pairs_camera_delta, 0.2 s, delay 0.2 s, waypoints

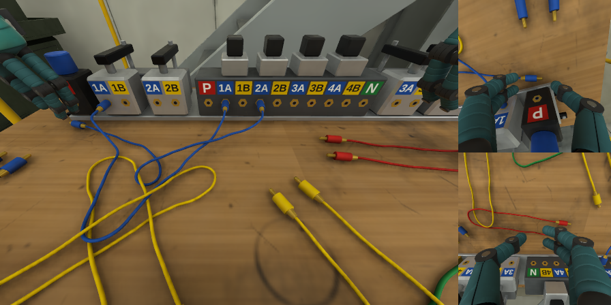R 277 -71 194, 0 74 68, -100 4 -4, 25, tips 0 -22 146, 12 21 146, -12 21 147. L -333 -90 308, 3 67 74, -94 -24 26, 52, tips 0 35 146, 12 -34 146, -12 -34 147. Base. Head 0 43. Camera 203, 0 -73 -68

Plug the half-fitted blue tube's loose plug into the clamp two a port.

R: position x=-1 y=+0 z=+1 rotation rx=-0.2 ry=+0.1 rz=-0.1 grip=+1 thumb thumb_x=+0 thumb_y=+0 thumb_z=+0 index index_x=+0 index_y=+0 index_z=+0 middle middle_x=+0 middle_y=+1 middle_z=+0 | L: position x=+5 y=+9 z=+18 rotation rx=-0.3 ry=-0.2 rz=+0.0 grip=-6 thumb thumb_x=+0 thumb_y=-4 thumb_z=+0 index index_x=+0 index_y=+3 index_z=+0 middle middle_x=+0 middle_y=+3 middle_z=-1 | base forward=+0 left=+0 turn_left=+0.0 | head pan=+0.9 tilt=-0.8
